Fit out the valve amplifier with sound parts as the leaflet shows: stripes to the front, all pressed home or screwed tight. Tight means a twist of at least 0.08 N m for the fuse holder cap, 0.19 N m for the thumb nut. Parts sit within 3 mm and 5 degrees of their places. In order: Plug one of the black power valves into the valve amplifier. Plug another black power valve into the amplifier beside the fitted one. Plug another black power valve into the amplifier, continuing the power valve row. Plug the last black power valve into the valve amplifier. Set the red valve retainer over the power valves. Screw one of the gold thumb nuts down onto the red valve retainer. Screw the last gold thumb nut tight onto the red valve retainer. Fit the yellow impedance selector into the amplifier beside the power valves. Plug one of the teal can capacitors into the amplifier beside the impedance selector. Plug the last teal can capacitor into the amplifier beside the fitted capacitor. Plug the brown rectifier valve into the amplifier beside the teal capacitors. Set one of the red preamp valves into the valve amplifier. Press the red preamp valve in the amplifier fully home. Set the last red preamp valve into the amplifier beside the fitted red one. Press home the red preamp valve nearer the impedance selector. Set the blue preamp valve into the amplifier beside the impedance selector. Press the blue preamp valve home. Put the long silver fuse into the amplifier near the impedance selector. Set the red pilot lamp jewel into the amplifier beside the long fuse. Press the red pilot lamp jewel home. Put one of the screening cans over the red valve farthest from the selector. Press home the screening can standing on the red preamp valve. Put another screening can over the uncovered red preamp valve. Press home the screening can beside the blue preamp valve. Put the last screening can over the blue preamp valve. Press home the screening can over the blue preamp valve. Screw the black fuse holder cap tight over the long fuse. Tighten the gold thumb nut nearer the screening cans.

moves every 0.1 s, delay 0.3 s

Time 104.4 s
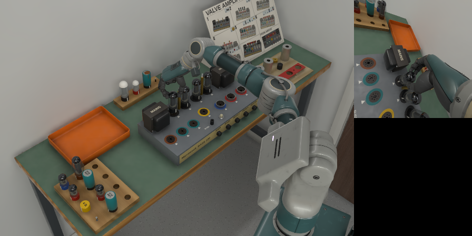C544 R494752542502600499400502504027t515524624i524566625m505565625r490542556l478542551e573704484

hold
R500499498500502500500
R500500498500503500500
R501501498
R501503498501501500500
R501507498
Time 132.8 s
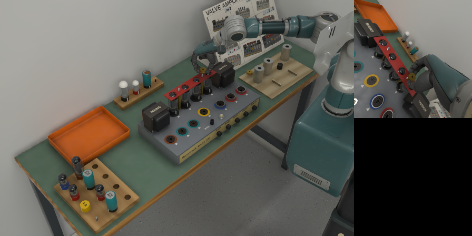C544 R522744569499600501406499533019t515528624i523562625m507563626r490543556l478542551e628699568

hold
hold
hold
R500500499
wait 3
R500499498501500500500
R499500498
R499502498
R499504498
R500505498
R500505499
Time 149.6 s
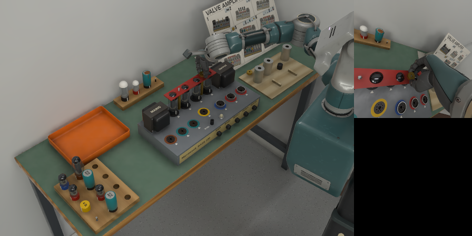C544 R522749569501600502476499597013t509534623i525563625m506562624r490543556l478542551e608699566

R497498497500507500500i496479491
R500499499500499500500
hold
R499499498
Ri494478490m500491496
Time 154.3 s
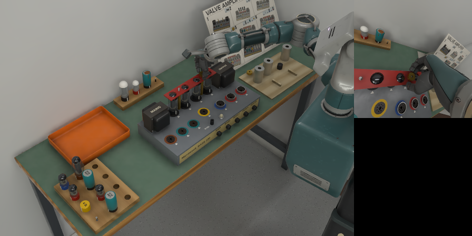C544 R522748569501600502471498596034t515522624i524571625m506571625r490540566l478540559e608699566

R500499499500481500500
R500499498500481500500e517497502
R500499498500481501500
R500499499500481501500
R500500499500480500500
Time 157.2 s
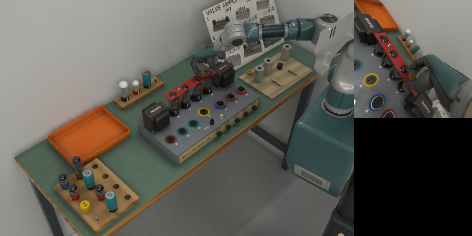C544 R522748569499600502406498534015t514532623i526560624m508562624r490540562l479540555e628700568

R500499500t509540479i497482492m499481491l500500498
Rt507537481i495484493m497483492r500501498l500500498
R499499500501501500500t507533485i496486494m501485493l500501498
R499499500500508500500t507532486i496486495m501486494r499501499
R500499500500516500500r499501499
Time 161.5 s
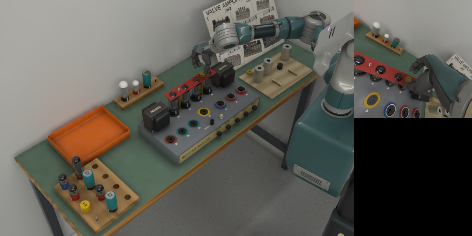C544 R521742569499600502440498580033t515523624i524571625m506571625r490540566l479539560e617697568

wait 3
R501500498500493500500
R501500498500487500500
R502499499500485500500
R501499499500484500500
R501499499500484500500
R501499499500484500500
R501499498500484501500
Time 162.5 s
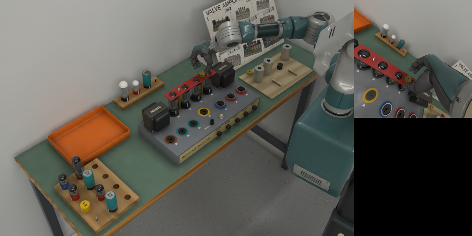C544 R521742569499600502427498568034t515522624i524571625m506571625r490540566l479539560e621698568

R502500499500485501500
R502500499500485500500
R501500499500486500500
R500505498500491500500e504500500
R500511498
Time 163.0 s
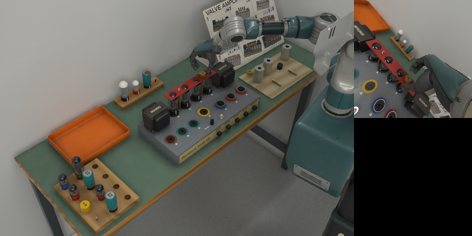C544 R522742569498600502410497544034t515522624i524571625m506571625r490540566l479539560e626699568

R500514498500499500500
R501514498
R501509499
hold
hold
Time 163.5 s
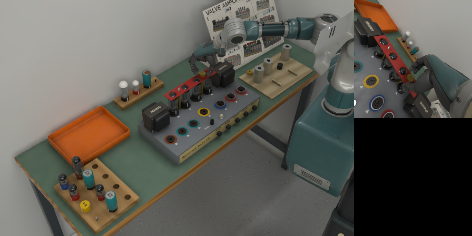C544 R522747569498600502406498533034t515522624i524571625m506571625r490540566l479539560e628700568

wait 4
Rt500506500i500494500m500494500
R500498499t500511500i500489500m500489500
Rt501514497i499494499m500494498r500500499l500500499
Rt500500499i500498500m500499500r500500501l501500500
Rt501511497i499494498m500495498r500500499
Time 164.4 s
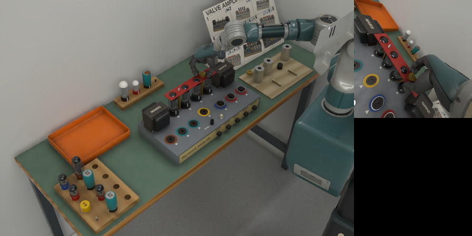C544 R522748569498600502406498533032t515523624i524570625m506570625r490540566l479539560e628701568

R500499499t503531488i498482494m499484494r500501498l500500498
Rt506547474i496474489m499476488r500500497l500500497
Rt508550469i495473487m499476486r500500497
Rr500500497l501501497
Rm501476487r500500497
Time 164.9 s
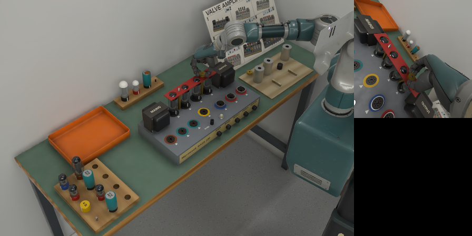C544 R522748569498600502406498533016t515530624i524562625m506562624r490541565l479539558e628701568

Rt509546473i496476489m501477488r500500497l501501498
Rt507541478i496479491m500480490r500500497l500500498
Rt506536483i496482493m500483492l500500498
Rt506531486i497485494m502486493r500501497l500500498
R500499500500502500500t504525491i496488496m504489495l500501498
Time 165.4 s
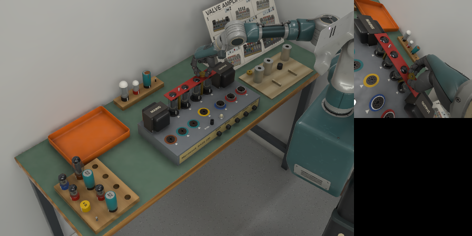C544 R522748569498600501406498533015t514531624i524561625m506562625r490540561l479540555e628701568

R500499499500509500500t503522492i498489496m501490495
R500499499501516500500t503521493m500490496r499501499
R500499499501519500500t504521493i497490497l500501499
R500499500500520500500t506525491i497488496m500487495r499501499
R501499501500520500500t508530488i496487495m500485493r500502499
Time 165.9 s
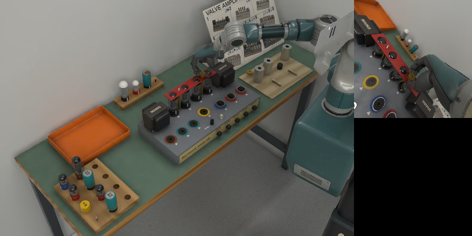C544 R522748569498600501409498541016t513530624i525561625m506562625r490541557l479541552e628701568

R501499500500519500500t510531487i497486494m499484492
R500499498500514500500m499486493e490497500
R500499498501509500500t511530488i497485494
R500499498501507499500t512532487i496484494m500487494
R500499498500507499500t513532486
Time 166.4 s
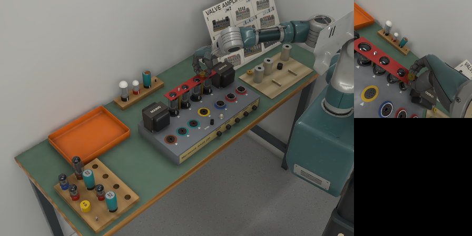C544 R522748570498600502428498569015t510531624i524561625m506560624r490543556l478542551e623701568

R500499498500507500500
R500499498500506500500t515530487
R500499499500507500500t515529488i496485494m499487494
R500499499500507500500
R501499499500507500500t511528489i497486495m499487494
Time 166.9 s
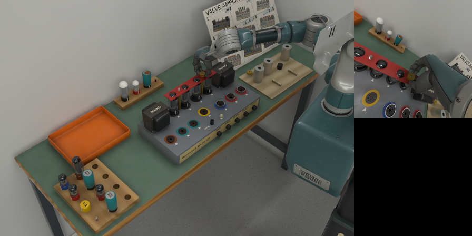C544 R522748570499600502437497578015t509531623i525561625m507561624r490543556l478542551e620701568

R501499499500507500500
R501500499500507500500
R500500499500507500500
R500499499500500500500
hold
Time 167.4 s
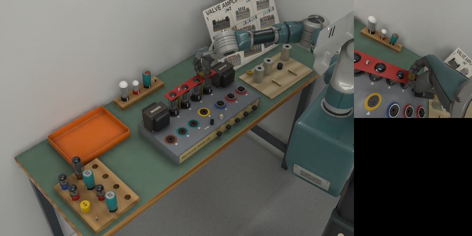C544 R522748569499600502447498585016t513530624i524561625m507562625r490543556l478542551e617701568

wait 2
Rt512528488m498486493
hold
R501499499500506500500
R501499499500512500500t512531487i497484494m500485493
R501499499501516500500t512532486i496483493
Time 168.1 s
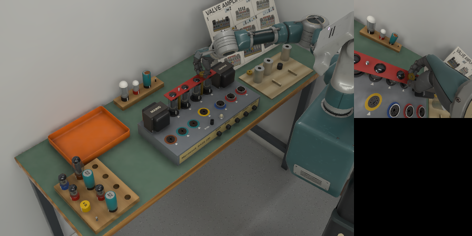C544 R522748569498600502447498585016t514530624i524561625m507562625r490543556l478542551e617701568

R501499499501518500500m500484492
R501499499500514500500
Rt503528488i497486494m499482491
R505499497t492513494m499485494
Rt490509496i499489496m499488495
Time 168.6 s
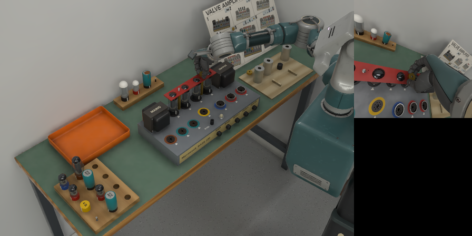C544 R522748569498600502462497592016t516531624i525561625m507563625r490543556l478542551e612701567

Rt490506498i499490497m499489496
R505495496t489503500i499492498m499490497
R505489496t489498501i499494498m499493497
R505484496t488494503i499496499m499495498
R505482496t487492503i499498499m500496498
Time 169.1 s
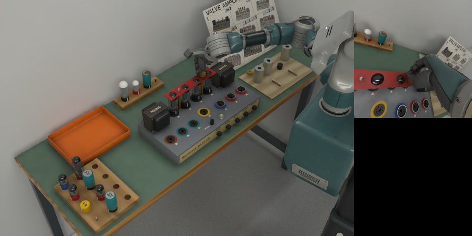C544 R521748570498600502470497595000t529550617i523557624m507560624r490543556l478542551e610702567

R501489497t491486505i500503501m501503502r500497510l501497509
R497497499i501504501
Ri501504501
Rm500501500r500500502l500500502
Rr500500501
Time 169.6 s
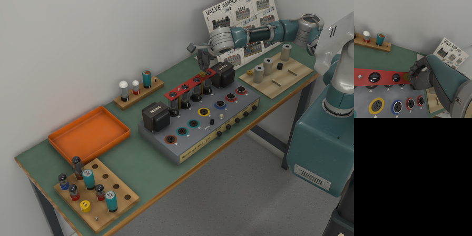C544 R523742569498600502471497596001t517541622i523556624m506557624r490542558l478541552e611699567

hold
Rt500495500i500505500m500505500
Rt500490500i500510500m500510500
R500498499t500490500i500510500m500510500
hold
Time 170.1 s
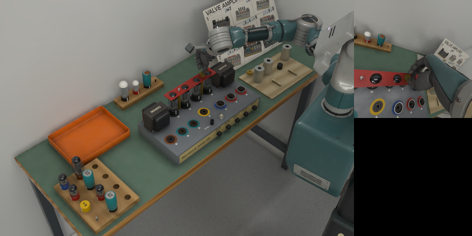C544 R522742569499600502470498595012t515533624i524560625m507560625r490540566l479539559e610699567

R500499498i500503500
hold
hold
hold
hold
hold
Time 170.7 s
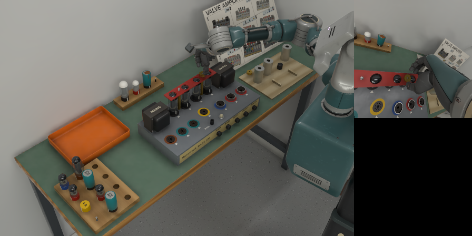C544 R522742569499600502470498595033t515523624i524571625m507571625r490540566l479539559e610699567

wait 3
R500499499500493500500
R500499499500485500500
R501499499500482500500
R500499498500482500500
R499500498500483500500
R500500499500483501500
R500499499500482501500
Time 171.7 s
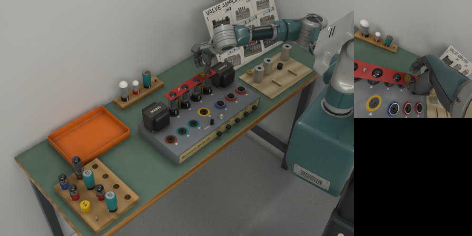C544 R522742569499600502451498587034t515523624i524571625m507571625r490540566l479539559e615700567

R500498499500482500500
R500499499500483500500
R500500498500483500500
R500500498500482500500e511498500
R500499499500482501500
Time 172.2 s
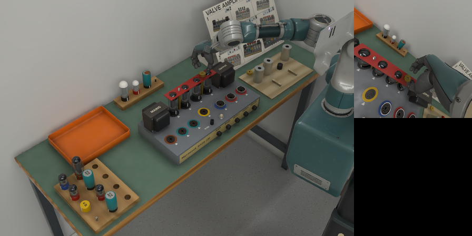C544 R522742570498600501425498567034t515523624i524571625m507571625r490540566l479539559e622701568

R500499499500483501500
R500501499500484500500
R500506498500490500500
R500511498500496500500
R500513498
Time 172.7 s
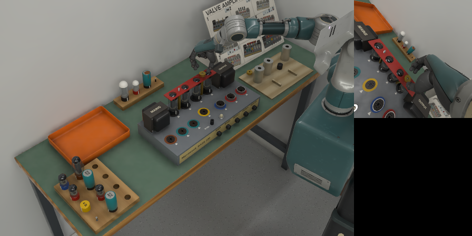C544 R522742569498600501408497539034t515523624i524571625m507571625r490540566l479539559e627700568

R501513499
R501508498
hold
R500500498
hold
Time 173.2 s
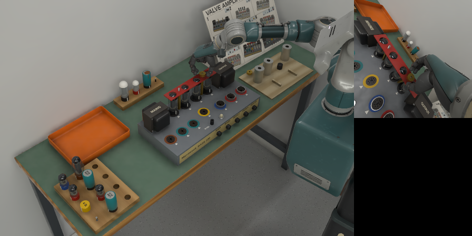C544 R522748570498600501406498533034t515523624i524571625m507571625r490540566l479539559e628703568

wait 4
R501499499t500506500i500495500m500494500
Rt500511500i500489500m500489500
Rt501507499i499497500m500497499
Rt502523493i498490497m499490496r500500498l500501498
Rt505540481i497483493m499484491r500500497l501500497
Rt507549470i497475489m498477488l501500497
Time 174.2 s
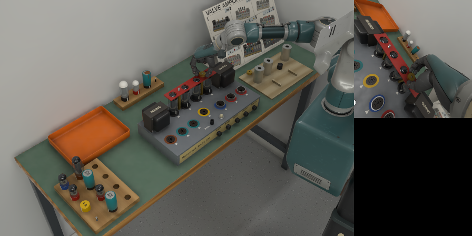C544 R522748570498600501406498533024t515527624i524567625m507566625r490540566l479539559e628703568

Rr500500497l501500498
Rt508548470i496474489m497476488r500500497l500500498
Rl500500498
R499498497t507547472i494477490m495478489r500500497l500500498
Rt507541477i492485494m499480490l500501498
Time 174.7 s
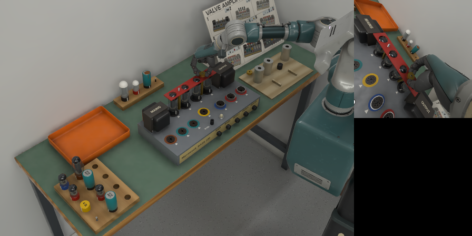C544 R522748570498600501406498533016t516532624i525563625m511562624r490540563l479539556e629703568

Rt507536482i492489495m501484492r500501497l500501498
Rt507531486i494490496m501487494l500501498
Rt506528488i496490496m499487494r500501498l500501498
R499499500500502500500t506526489
R499499500500509500500r500501499l500501499
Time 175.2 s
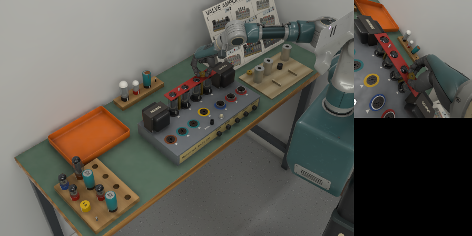C544 R522748569498600501406498533015t514532624i525561624m507563624r490541558l479540553e628703568

R499499499501516500500t506529488i496488496m499486494
R499499499501519500500t507534484i496485494m499484492r499501499e494496501
R500498500501519500500t509538481i496484493m499482491r499501499
R500498501500515500500t512539481
R500498501500510500500m499480491
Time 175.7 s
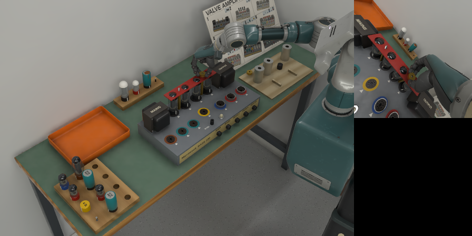C544 R522748569498600501410498544016t513531624i525562624m506563624r490542557l478542551e627703568

R501498501501508500500t515539481r500501500
R500498500501508500500
R499498498500507500500t513537482m499486493
R499499498500508500500t513535483m500487493
R499499498500512500500
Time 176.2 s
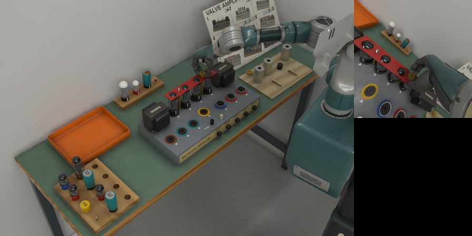C544 R522748570498600501423498564014t511532623i524563624m506560624r490543556l478542551e624702568

R499498499500516500500t514534484i497483494m500488494
R499498498500514500500
R499498498501510500500
R499498498501508500500t517533485m500488494
R500499499500500500500t518532485
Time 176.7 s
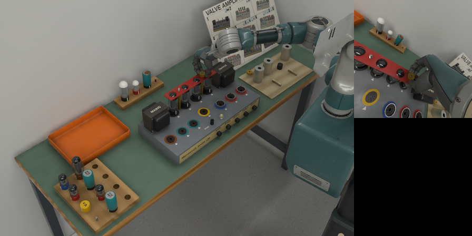C544 R522748570498600501436498577014t510532623i524563624m506560624r490543556l478542551e620703568

Ri497482493m500493496
Ri497481492m500497498
Rt513531485i496479492m501500500
hold
Rt512528487i497481493m500499500
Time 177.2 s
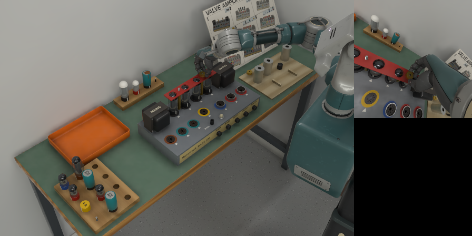C544 R523748570499600502441498581010t513534623i524565625m505553620r490543556l478542551e620703568

Rt506513496i500491497
R496498496t500499500i501500500m499500500
Rt500499500i501501500m500501500
Rt501499500i501502500m500502500
Rt501499500i500502500m500503500
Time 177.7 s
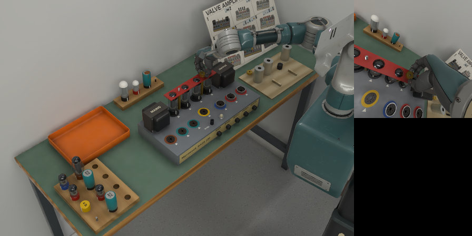C544 R523748570499600502441498581011t513533623i523565625m505554621r490543556l478542551e619703568

Rt501498499i500504500m500505500
R497498496t503491500i500507500m501514503r500498503l500498504
Rt503491500i500505500m501517504r500499503l500499503
Rt503493501i500501500m502517504r500498507l501498506
Rt501498501m501506502r500500504l501500503
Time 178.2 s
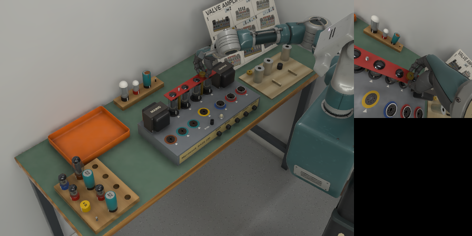C544 R523748570499600502442498581020t512529623i524569625m505558621r490543556l478542551e619703568

Rt500501501m500499501r500500504l500500503
Rr500500502l500500502
Rr500500502
hold
Rr500499501l501500501
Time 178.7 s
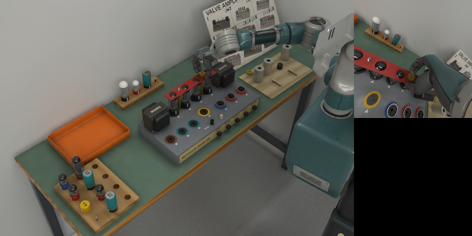C544 R522748569498600502441498581035t515521624i524571625m506573625r490541563l478540557e619703568

Rr500499501
hold
Rr500500501
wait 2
R500499499500493500500
R500499499500486500500
R500499499500484500500
R500499498500484500500
R499499498500484501500
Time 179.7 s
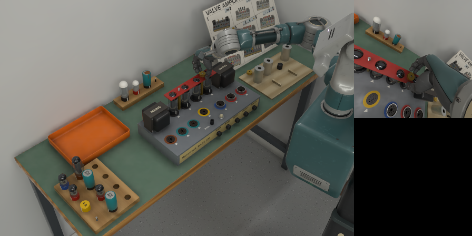C544 R522748569499600502440498580034t515522625i524571625m506571625r490541566l479540559e620703568

R499499498500484501500
R500499499501484500500
R500500499501484500500
R500500499500484500500e508497500
R500499498500485500500
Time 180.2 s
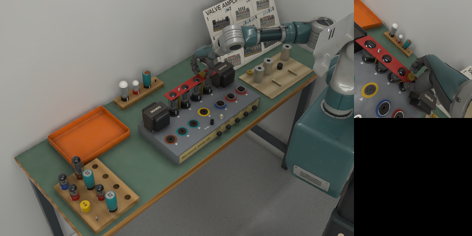C544 R522748569498600501417498556034t515522625i524571625m506571625r490541566l479540559e625703568

R500499498500491500500
hold
hold
R500499498500500500500
hold
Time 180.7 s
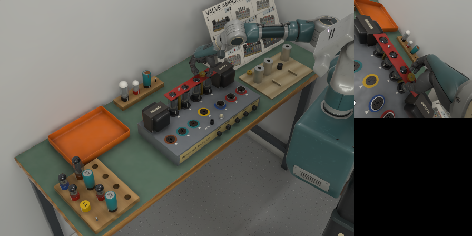C544 R522748570498600502406498534034t515522625i524571625m506571625r490541566l479540559e628703568

hold
R500500499
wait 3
Rt500506500i500495500m500494500
R501500499t500511500i500490500m500489500
Rt500508499i499497500m500497499
Rt502524492i498489497m500489495r500500498l500500498
Rt505540480i497482493m499483491r500500497
Rt507549470i497474489m499477488l500500497
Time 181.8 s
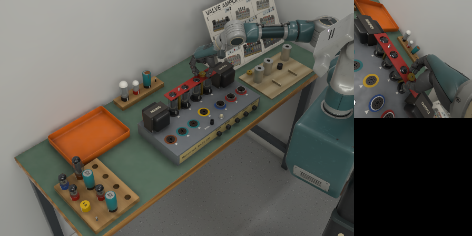C544 R522748570498600501406498533025t515527625i524567625m506566626r490541566l479540559e628703568

Rr500500497
Rt508548470i494475489m500477488r500500497l501501498
R498498500t509546471i489483492l501501498
Rt509540477i491486494m502479490r500500497l501501498
Rt510537481i497483493m501481491l500500498
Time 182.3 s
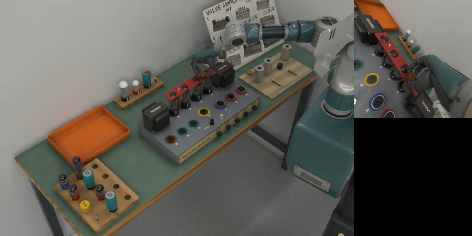C544 R522749569498600501406498533011t514533623i531557623m503562624r490540563l479540556e628703568

Rt509534484i498485494m503484493r500501497l500500498
Rt508530487i498487495m505486494l500500498
Rt507528488i498488495m503487494r500501498l500501498
R499499500500502500500t505525490i498489496m500489495r500501498
R499499500500509500500
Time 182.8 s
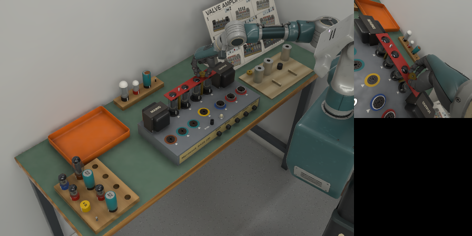C544 R522749569498600501405498532015t513532624i524562625m503562624r490541559l479541553e628703568

R500499500500516501500t505529488i497487495m500487494r499501499
R500499500501519501500t507534485i497485494m500485493r499501499
R500499500501520500500t509537482i496483493m500482491
R500498501500520500500t511538481i496483493m499481490
R500498501500521500500t513538481m499480490
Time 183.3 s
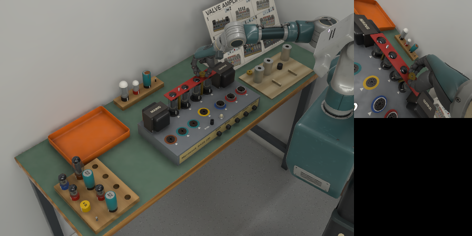C544 R522749569498600501410498543016t512531624i524562624m505563625r490542556l478542551e627703568

R500498499501521500500i497482493
R499498498501520500500t514539481m499485493
R499498498500520500500
R500498498500520500500t516536482e484498499
R499498498500520500500t517534484i497482493m499486494
